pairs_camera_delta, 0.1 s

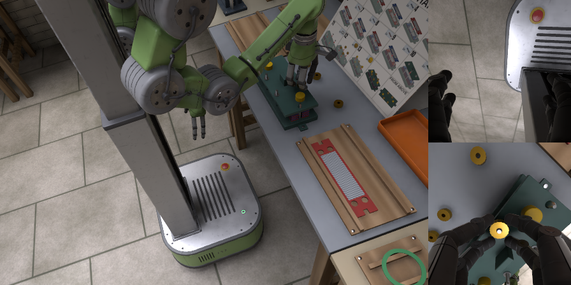R 262 -184 998, 15 60 79, -56 70 -43, 13, tips 19 -14 147, 18 15 146, -18 14 147, -18 -14 147. L -86 -85 1454, -12 57 81, 30 80 -52, 126, tips 18 74 147, 18 -74 147, -18 -74 147, -18 74 147. Base. Camera 1601, -15 -60 -78

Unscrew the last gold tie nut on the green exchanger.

R: position x=+0 y=-1 z=-1 rotation rx=+4.1 ry=+18.3 rz=+23.4 grip=+1 thumb thumb_x=+0 thumb_y=+0 thumb_z=+0 index index_x=+0 index_y=+0 index_z=+0 middle middle_x=+0 middle_y=+0 middle_z=+0 ring ring_x=+0 ring_y=-1 ring_z=+0 | L: position x=+0 y=+0 z=+0 rotation rx=+0.0 ry=+0.1 rz=-0.1 | base forward=+0 left=+0 turn_left=+0.0
